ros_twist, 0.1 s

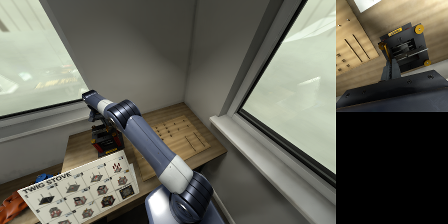R 644 280 226, 0 -1 -100, 14 99 -1, 3. Base. Camera 17 120 813, 66 -31 -69, -43 -90 0

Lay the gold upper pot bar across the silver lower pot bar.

twist: {linear: {x: 0.010, y: 0.144, z: -0.032}, angular: {x: 0.02, y: -0.01, z: 0.37}}
gripper: {position: 0.000}
cmd_vel: {linear: {x: 0.000, y: 0.000}, angular: {z: 0.00}}
